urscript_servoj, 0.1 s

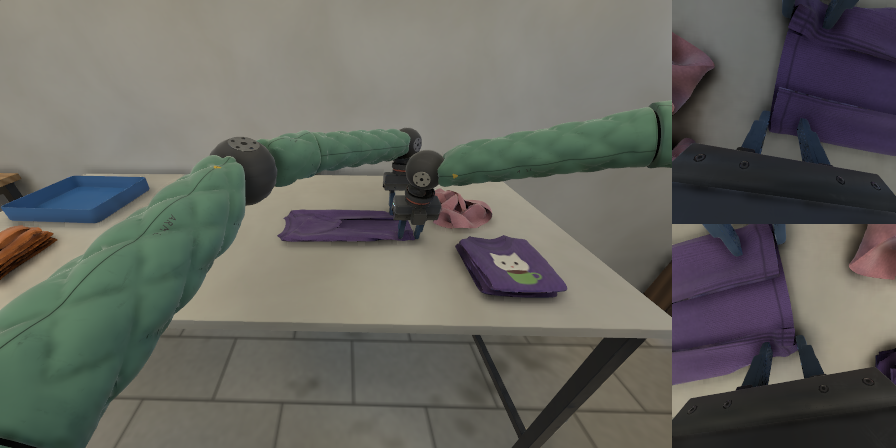R joints 119 46 -125 112 -88 65 65, 768 -234 17, 21 -1 -98, -5 -100 0, 34. L joints 98 -7 -104 49 113 -90 -129, 897 -239 17, -17 1 -99, 5 100 1, 39. Torso joints 461. Base. Camera 152 -8 442, 85 -3 -53, -4 -100 0
servoj([2.0785, 0.7989, -2.1871, 1.9531, -1.5330, 1.1316, 1.1307]) # right
rq_move(176) # right
servoj([1.7043, -0.1196, -1.8099, 0.8470, 1.9649, -1.5750, -2.2572]) # left
rq_move(164) # left
set_torso([0.461])
set_base([0.000, 0.000, 0.0000])

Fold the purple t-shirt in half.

servoj([2.0750, 0.7935, -2.1857, 1.9506, -1.5326, 1.1310, 1.1337]) # right
rq_move(193) # right
servoj([1.7027, -0.1141, -1.8092, 0.8514, 1.9632, -1.5749, -2.2579]) # left
rq_move(180) # left
set_base([0.000, 0.000, -0.0004])
